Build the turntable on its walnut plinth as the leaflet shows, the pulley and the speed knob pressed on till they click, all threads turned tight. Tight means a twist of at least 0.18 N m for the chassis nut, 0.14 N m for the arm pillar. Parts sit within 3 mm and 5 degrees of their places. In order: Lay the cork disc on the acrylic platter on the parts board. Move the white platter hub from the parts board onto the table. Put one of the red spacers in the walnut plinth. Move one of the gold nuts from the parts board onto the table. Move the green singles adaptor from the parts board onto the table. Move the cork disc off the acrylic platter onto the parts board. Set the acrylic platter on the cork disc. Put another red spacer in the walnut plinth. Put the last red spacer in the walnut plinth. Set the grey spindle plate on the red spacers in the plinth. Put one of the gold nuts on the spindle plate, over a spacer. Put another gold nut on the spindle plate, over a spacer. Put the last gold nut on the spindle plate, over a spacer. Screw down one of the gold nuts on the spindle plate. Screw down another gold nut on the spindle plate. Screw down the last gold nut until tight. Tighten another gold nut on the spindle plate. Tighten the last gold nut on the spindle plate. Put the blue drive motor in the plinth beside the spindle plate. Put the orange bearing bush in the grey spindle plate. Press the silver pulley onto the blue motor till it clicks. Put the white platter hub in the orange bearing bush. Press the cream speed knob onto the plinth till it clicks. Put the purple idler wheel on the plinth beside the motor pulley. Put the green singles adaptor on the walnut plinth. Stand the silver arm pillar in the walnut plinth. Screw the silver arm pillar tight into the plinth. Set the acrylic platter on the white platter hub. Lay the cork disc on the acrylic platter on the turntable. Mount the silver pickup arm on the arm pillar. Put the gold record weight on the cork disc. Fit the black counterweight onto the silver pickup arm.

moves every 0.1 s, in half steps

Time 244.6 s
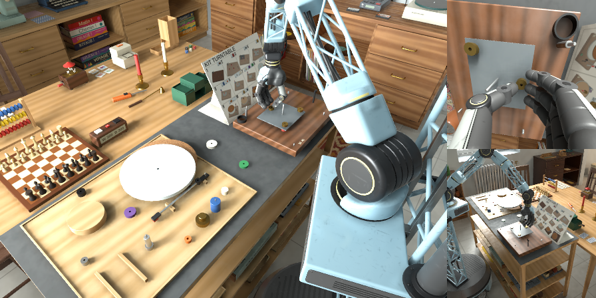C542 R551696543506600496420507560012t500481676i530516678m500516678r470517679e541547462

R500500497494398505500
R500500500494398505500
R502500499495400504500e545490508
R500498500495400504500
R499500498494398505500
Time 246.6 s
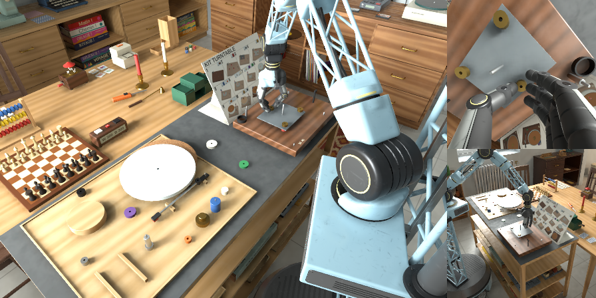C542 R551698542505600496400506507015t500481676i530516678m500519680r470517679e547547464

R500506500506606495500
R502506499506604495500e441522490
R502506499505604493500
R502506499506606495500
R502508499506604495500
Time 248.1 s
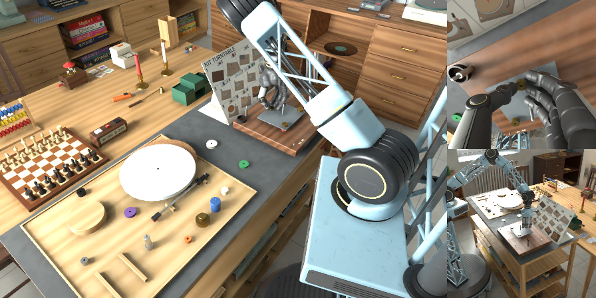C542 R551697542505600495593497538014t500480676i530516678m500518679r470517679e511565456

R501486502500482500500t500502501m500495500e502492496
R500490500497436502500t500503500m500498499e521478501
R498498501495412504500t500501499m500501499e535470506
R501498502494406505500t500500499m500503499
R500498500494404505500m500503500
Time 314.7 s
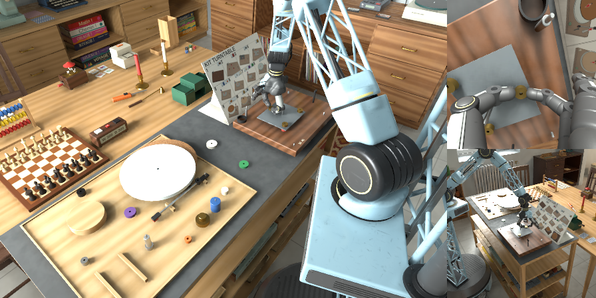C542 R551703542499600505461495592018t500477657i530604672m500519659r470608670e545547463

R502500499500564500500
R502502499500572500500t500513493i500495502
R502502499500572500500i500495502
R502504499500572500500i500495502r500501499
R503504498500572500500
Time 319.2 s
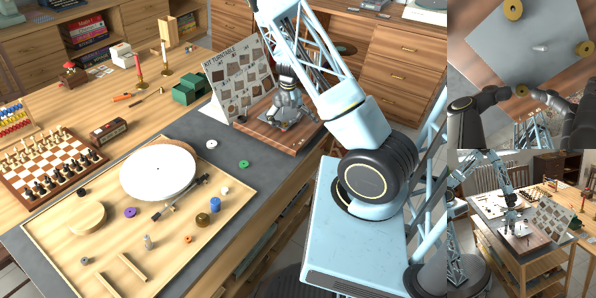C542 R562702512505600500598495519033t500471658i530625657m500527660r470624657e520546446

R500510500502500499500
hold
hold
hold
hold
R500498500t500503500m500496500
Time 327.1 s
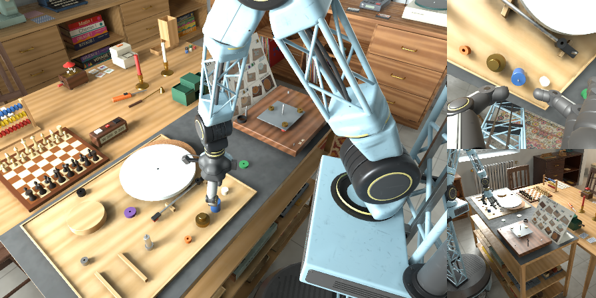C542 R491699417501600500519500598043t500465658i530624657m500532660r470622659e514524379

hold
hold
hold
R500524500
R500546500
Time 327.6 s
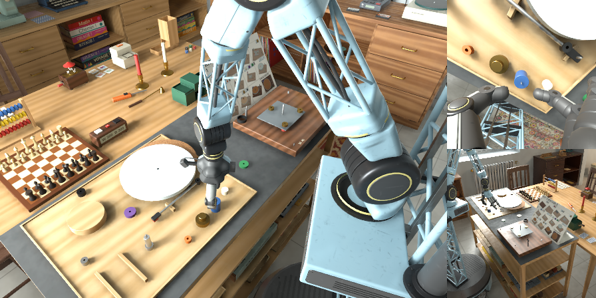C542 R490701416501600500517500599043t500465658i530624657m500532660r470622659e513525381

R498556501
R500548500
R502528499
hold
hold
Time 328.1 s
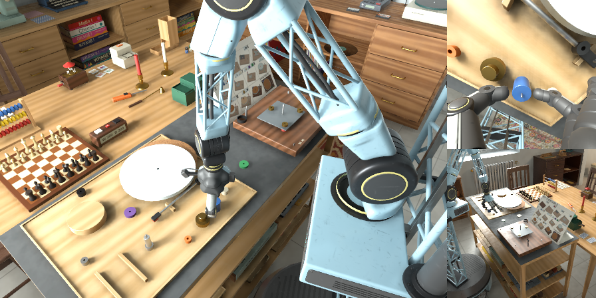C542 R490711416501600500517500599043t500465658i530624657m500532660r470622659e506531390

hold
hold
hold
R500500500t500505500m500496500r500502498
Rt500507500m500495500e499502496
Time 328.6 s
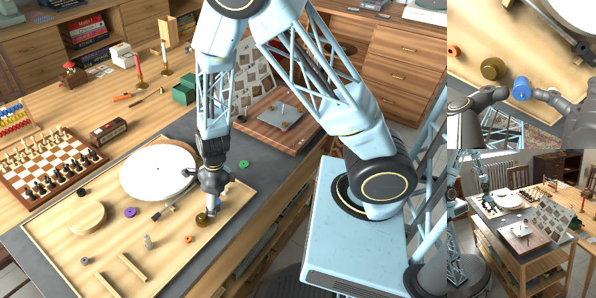C542 R490711416501600500517500599039t500467658i530624657m500530660r470622660e506531390

Rm500495500
Rt500504500m500495500r500503497
Rt500503500m500499500
Rt500502498i500498502m500492496r500502498
Rt500508496i500493506m500484492r500499501
Rt500512494i500493506m500477488r500495504
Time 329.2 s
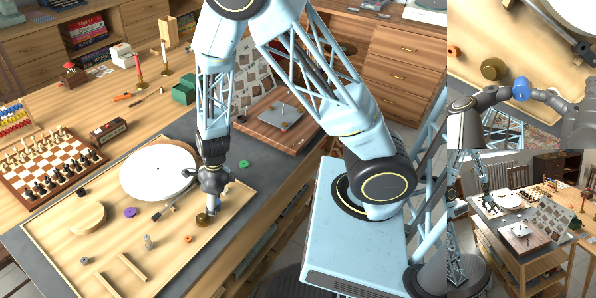C542 R490711416501600500517500599030t500472657i530621660m500525659r470619662e506531390

Ri500492506m500479490r500493506
Rt500514494i500492506m500479490r500492506
Ri500492506m500479490r500493505
Ri500492505r500495503
Ri500492505
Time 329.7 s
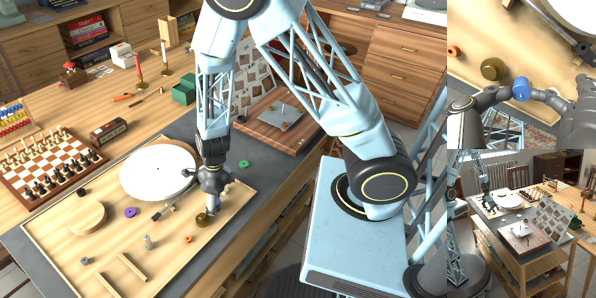C542 R490711416501600500517500599029t500472657i530608669m500525659r470605672e506531390

Ri500492505
Ri500492505
R500500503i500492504r500505497
hold
hold
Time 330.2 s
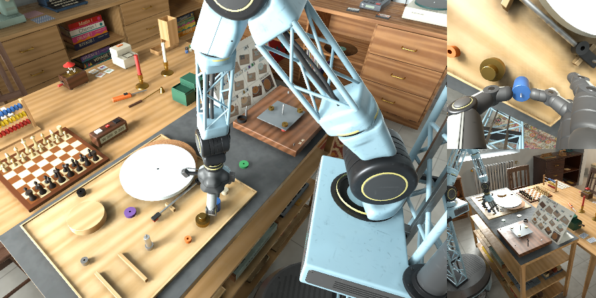C542 R490711417501600500517500599029t500472657i530597675m500525659r470606671e506531390

Ri500497501
hold
R500498500
R500496500
R500494500
R500492500
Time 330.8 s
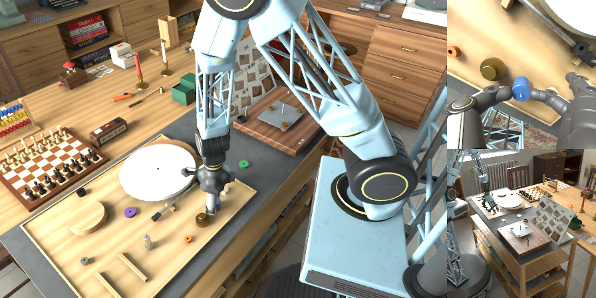C542 R490711417501600500517500599029t500472657i530595676m500525659r470608671e506531389

R499488506500496500500
R501472537500484500500
R502456577500468500500
R504460612500454500500
R505474629500448500500
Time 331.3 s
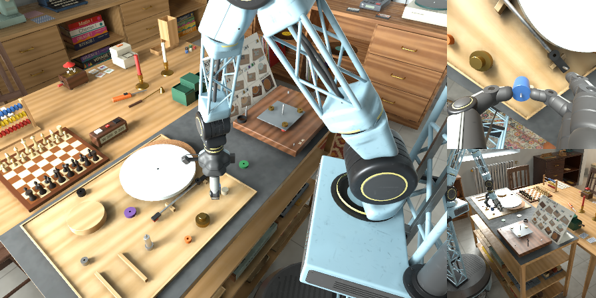C542 R490703431500600500495500600029t500472657i530595676m500525659r470608670e512527394

R505482636500446500500
R507482635500444500500e517508576
R513482633500444500500
R517482632502444499500
R525482633503444500500
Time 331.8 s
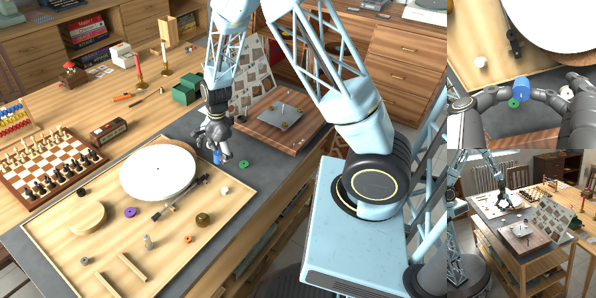C542 R492699463501600499451501587029t500472657i530595676m500525659r470608670e517529415

R531482631501444502500
R537482628501444502500
R543482626501444502500
R551482623502446499500
R555482622502446499500
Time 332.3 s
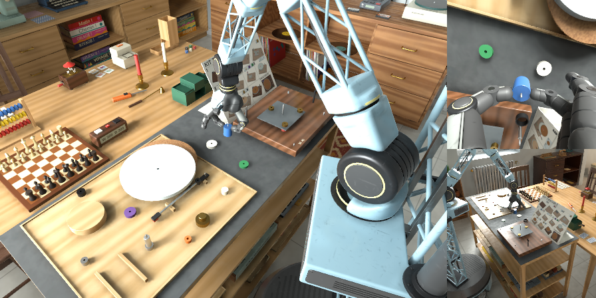C542 R502695497500600500413500550029t500472657i530595676m500525659r470608670e530533437

R557484621500446500500e552520569
R556488614501448502500e550524567
R541502585501462502500
R526514553503476500500
R516522536502482499500
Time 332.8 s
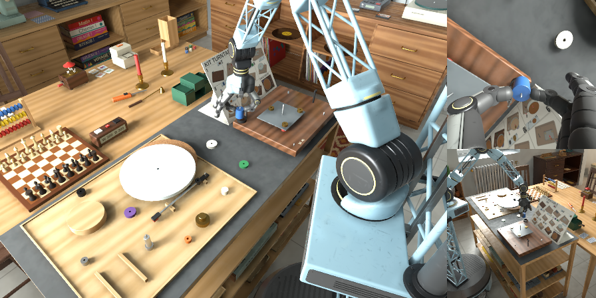C542 R516694525500600500400500507029t500472657i530595676m500525659r470608670e540539453

R516518533502484499500
R512512521
R503502508501498502500
hold
hold
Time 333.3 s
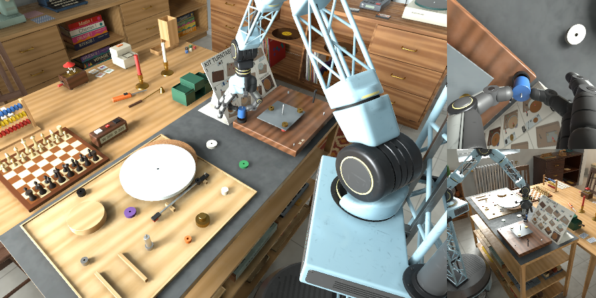C542 R518697530500600500400500500029t500472657i530595676m500525659r470608670e542542457

R502504499
R500508497
R500512497500498500500
R502514499
R502510499
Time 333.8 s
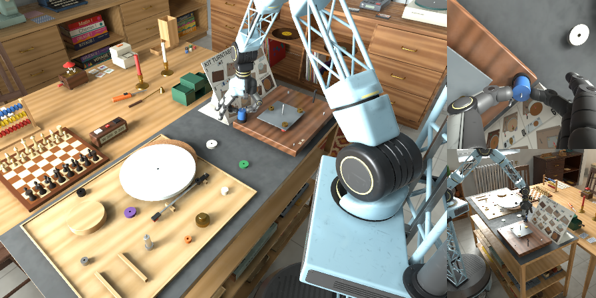C542 R518699530500600500400500499029t500472657i530595676m500525659r470608670e542543458

hold
hold
hold
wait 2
R500508500
R500516500t500514493m500479491
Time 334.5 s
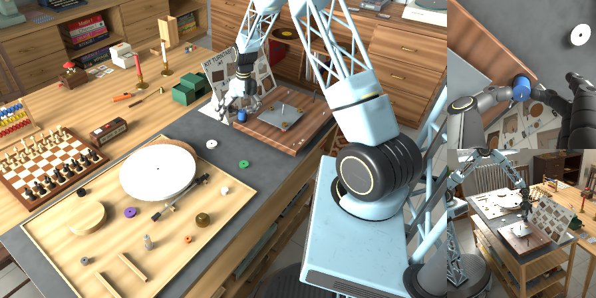C542 R518700530500600500400500499029t500472657i530595676m500525659r470608670e542543458

R500512500
R500502500
hold
hold
R500500500t500510495m500483493
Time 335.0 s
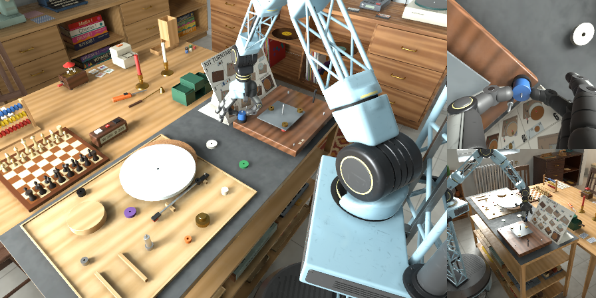C542 R518702530500600500400500499029t500473657i530595676m500525660r470608670e541544459

Rt500504498m500494498
Rt500499500m500499500
Rm500500499
Rt500499500m500500499
Rm500500499
Rt500497500m500502500
R500500500t500494501i500510495m500506500r500506496
Rt500493501i500519489m500506500r500507495
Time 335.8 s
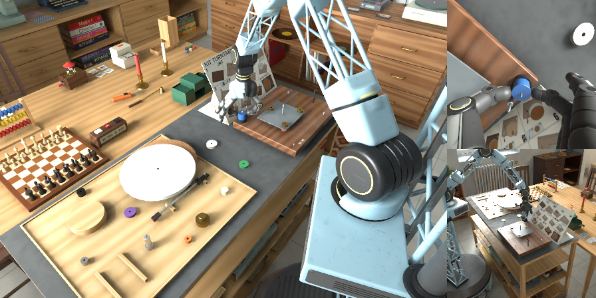C542 R518702530500600500400500499035t500469657i530595676m500528660r470608670e541544459

Rt500497500i500520488m500504500
Ri500518488m500501500r500506496
Ri500511492r500505496
R500492497i500508494r500506495
R495454484500494500500r500509493
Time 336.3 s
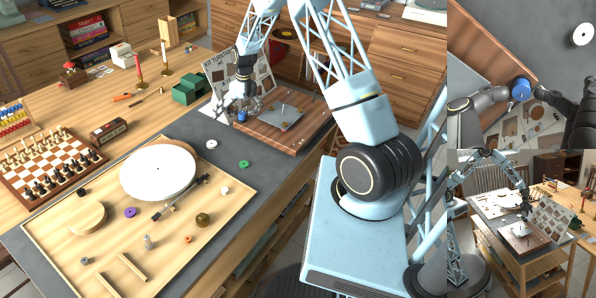C542 R518702530500600500400500499044t500465658i530621660m500533660r470617664e541544459

R487418464500486500500
R475432426500474500500i500501499
R463474392499462498500
R456504377499456498500
R455510375499454498500
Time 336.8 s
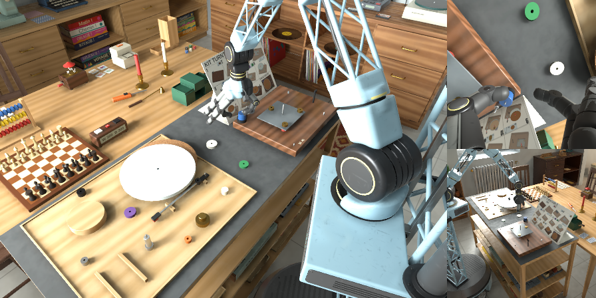C542 R511690509501600501404501473044t500465658i530624657m500533660r470623658e543531444

R457512374497454500500
R456514377498456501500
R458514375498456501500
R457514374499456498500e474484454
R456514377499456498500e470488455
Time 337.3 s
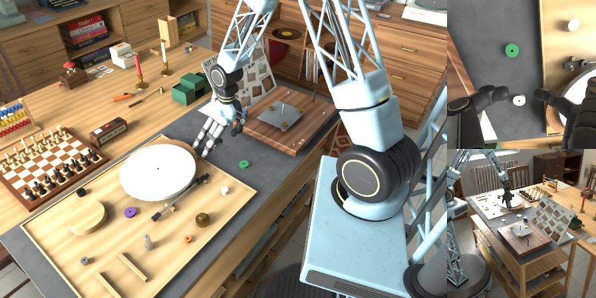C542 R499694476501600501423501436044t500465658i530624657m500533660r470623658e539525432

R456514377498456501500e471490457
R459514377498454501500e472492458
R458514375498454501500
R455514375499456498500
R456514377499456498500
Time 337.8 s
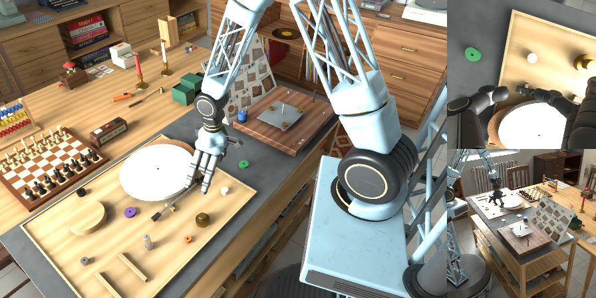C542 R488698443501600501456501410044t500465658i530624657m500533660r470623658e530523420

R458514375498456501500
R459514377498456501500
R458514375498456501500
R456514377498454501500
R458514378498456501500
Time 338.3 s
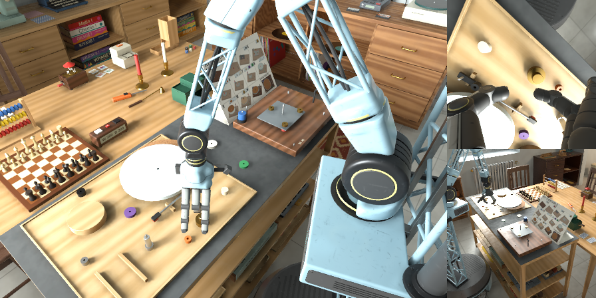C542 R477702410500600501496501400044t500465658i530624657m500533660r470623658e519525405

R461516383500458500500
R471520411500468500500
R481526444497480500500
R488526461497486500500
R488524466498488501500
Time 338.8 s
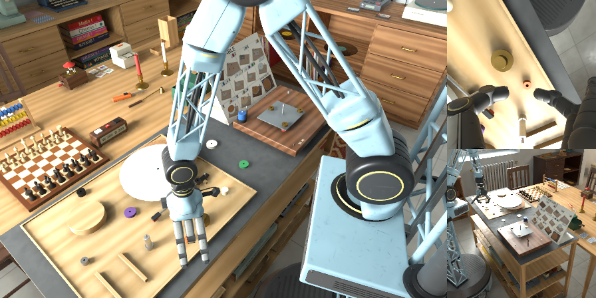C542 R470707390501600500522500402044t500465658i530625657m500533660r470623658e508530395

R490516475498492501500r500502498
R497506492
R501500502500500500500
hold
hold
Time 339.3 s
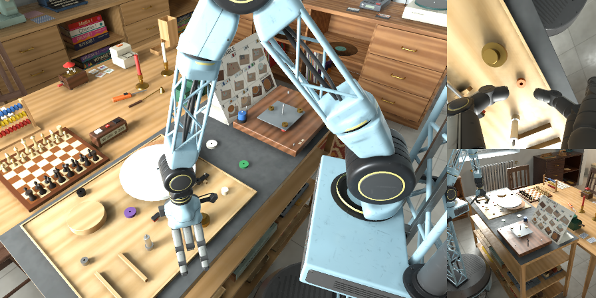C542 R468709386500600500526500404044t500465658i530625657m500533660r470623659e506531393

R500528503t500503500m500498500r500502498
R500552503t500506500m500495500
R500542500t500506500m500495500
Rt500505500m500495500
R503498500t500499500m500498499
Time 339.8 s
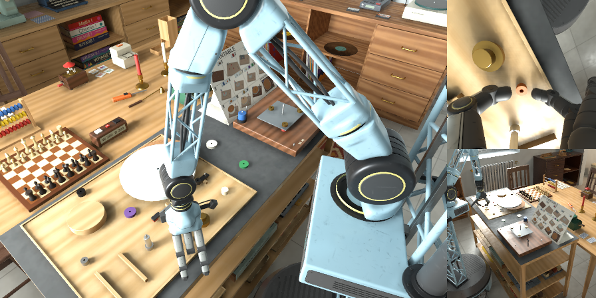C542 R468717386501600500526500404033t500471658i530625657m500528660r470622659e500537392

Rt500504498i500496503m500492496r500500499
Rt500501500i500500499m500498500r500503497
Rt500501500i500501500m500497500r500503497
Rt500499501i500503498m500501502
Rt500503501m500497501
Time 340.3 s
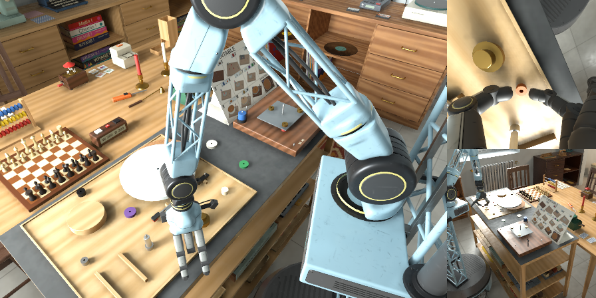C542 R468717386500600500526500404028t500472658i530625657m500523659r470620661e500536392

Rt500505500m500496501
Rm500495500
Rt500505500m500495500
Rm500495500
Rt500503500m500495500
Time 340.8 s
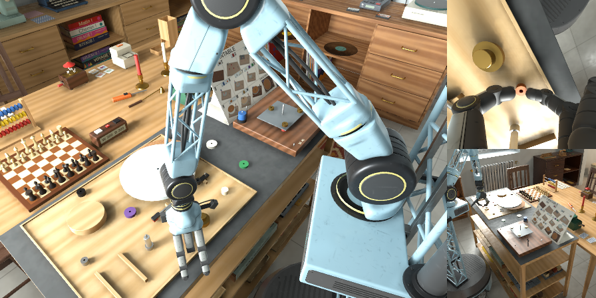C542 R468717386500600500526500404016t500478658i530625657m500517660r470620661e500536392

Rt500504500m500495500
Rt500500499m500499499
Rt500502498i500498501m500496497r500503497
Ri500496504m500495497r500500499
Rt500504498i500494505m500494497r500498501
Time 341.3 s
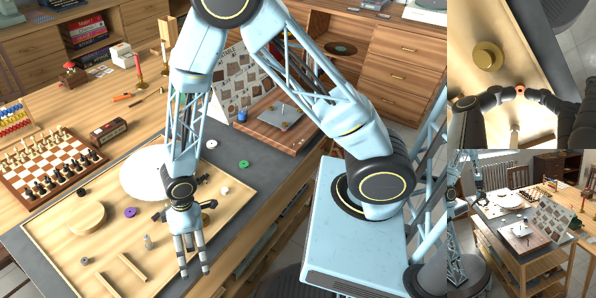C542 R468717386500600500526500404013t500479658i530623659m500515659r470619662e500536392

Ri500492506m500494498r500498502
Rt500505498i500492506m500493497r500499501
Ri500492506m500492497r500499501
Rt500506497i500492505m500491496r500498502
R500498500t500507497i500492505m500490496r500496503
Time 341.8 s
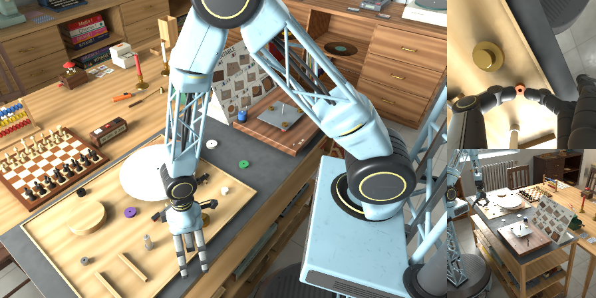C542 R468717386500600500526500404013t500479658i530611668m500515660r470613667e500536392

R500494500i500492505r500496503
R500490500i500492505m500490495r500497502
R508474514500502500500i500492505
R522444538500508500500e558456525
R543434568500514500500i500496502r500498501
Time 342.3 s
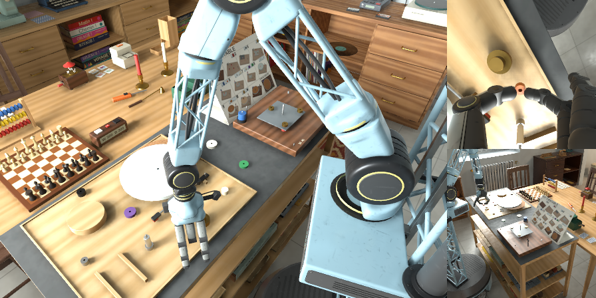C542 R470710389500600501524500403012t500479658i530599675m500515661r470609670e506531394

R559448591500518500500
R567470605499520498500r500497502
R569476611499522498500i500499500r500496502e561474551
R572476614500524500500e555476531
R573478613502524499500i500498500e551478523
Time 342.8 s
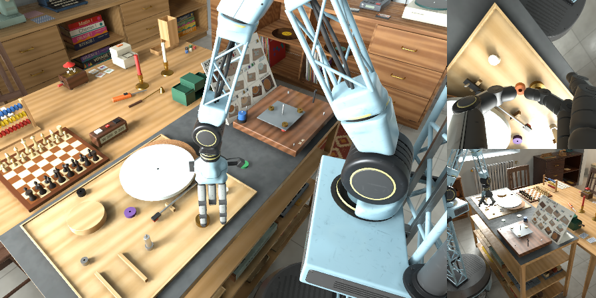C542 R490700419500600500503500400012t500479658i530596676m500515661r470603673e524522408

R573478613502524499500i500498501r500496502e550482524
R572478611502522499500e552484533
R570478608502522499500e554488539
R568478609502522499500r500497501e554490539
R569478611502522499500e554492536
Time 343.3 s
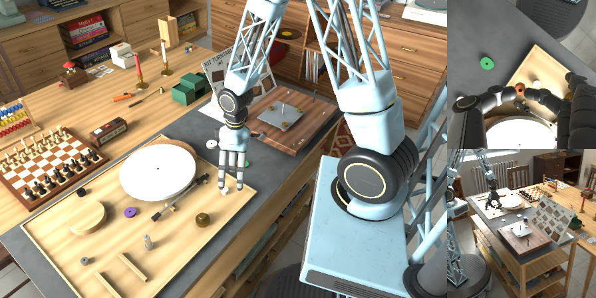C542 R508694448500600500482500402012t500479658i530595677m500515661r470598675e540518418

R572478611502522499500r500497501e554496536
R572478614502524499500r500497501e551498536
R573476616502524499500e547500534
R576476616500524500500e542502533
R576476616500524500500e539506533
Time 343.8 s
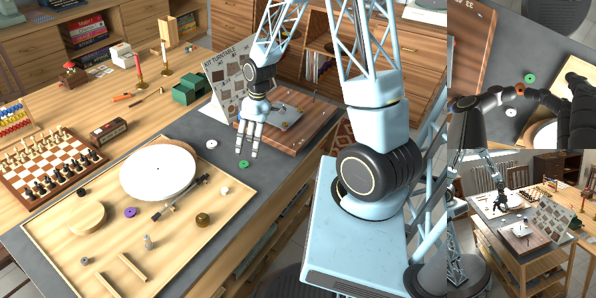C542 R528688479499600499462499408012t500479658i530594677m500515661r470595676e554518428

R573478616502524499500
R575478614502524499500
R575476614502524499500
R576476616502524499500
R575478614502524499500
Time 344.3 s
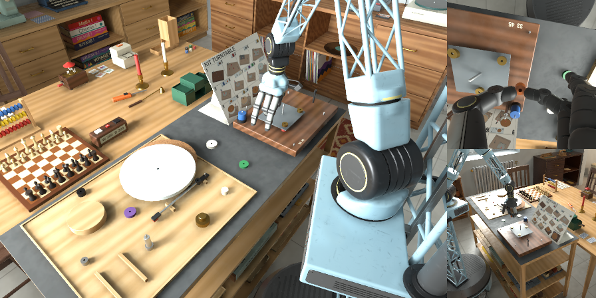C542 R548682509500600499442499418012t500479658i530594677m500515661r470595676e564521439

R572482614502524499500
R568488606502522499500
R549508576502516499500
R528526542502508499500
R515536526502504499500
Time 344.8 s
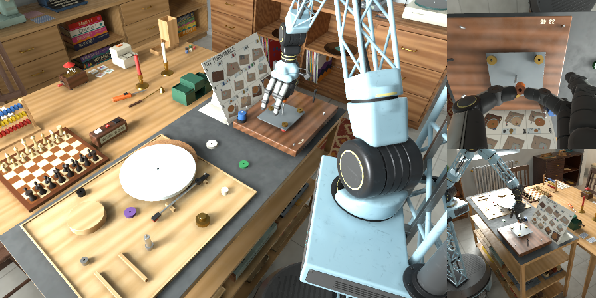C542 R561683530500600499431500428012t500479658i530594677m500515661r470595676e568529451

R513534523503504500500
R508524514
R502508503
hold
hold
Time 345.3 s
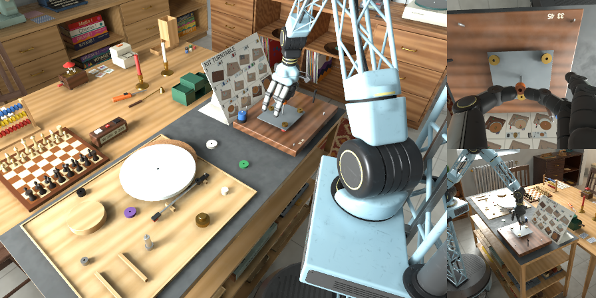C542 R562687532500600500430500429012t500479658i530594677m500515661r470595676e569532455

R499504498
R496506498e487504503
R496512501e488508507
R498514501
R500510500
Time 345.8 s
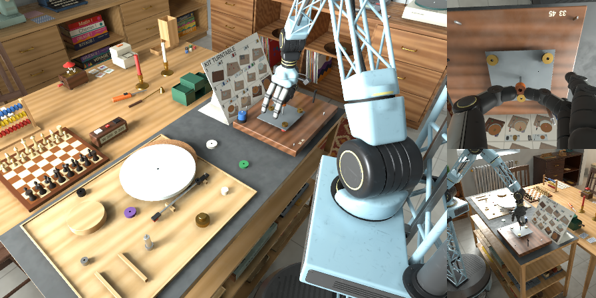C542 R562690532500600500430500429012t500479658i530594677m500515661r470595676e567533457

hold
R499500498
hold
hold
hold
R500524500
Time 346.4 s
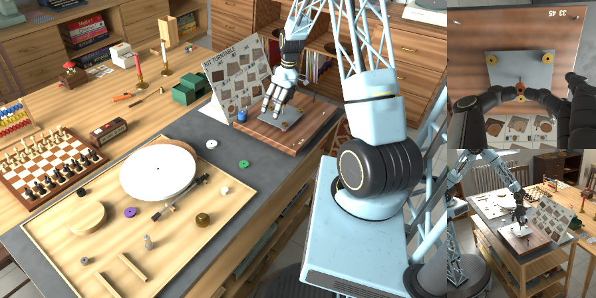C542 R562690532500600500430500429012t500479658i530594677m500515661r470595676e567533457

R500548500
R500562500
R500554500
R500532500
R500510500
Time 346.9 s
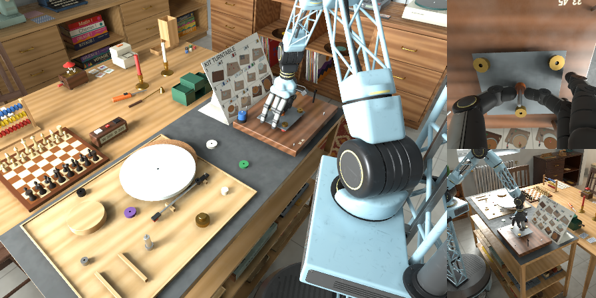C542 R562702532500600500430500429012t500479658i530594677m500515661r470595676e566540464

hold
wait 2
R500500500t500505498m500492496
Rt500502499m500497498
Rt500499500m500501500
hold
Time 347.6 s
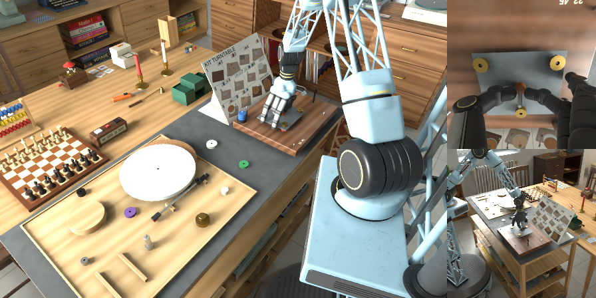C542 R562702532500600500430500429012t500479658i530594677m500515660r470595676e566540464

Rt500498500m500501500
Rt500498500m500502500
Rt500496500m500504500
Rt500494500i500510495m500508500r500510495
Rt500494500i500517491m500508500r500519489
Rt500497500i500523486r500520488
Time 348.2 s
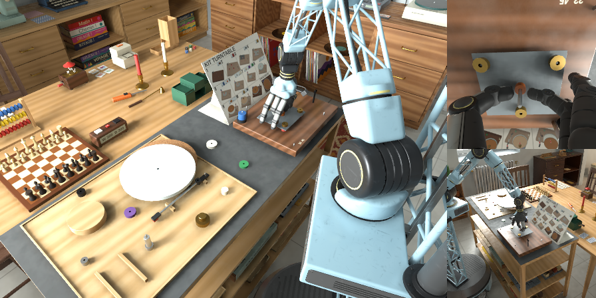C542 R562702532500600500430500429026t500473658i530603673m500522660r470604672e566540464

Ri500519487r500518488
Rt500501500r500511492
R499490498i500506494r500508494
R498446497i500504496
R490402490i500504496
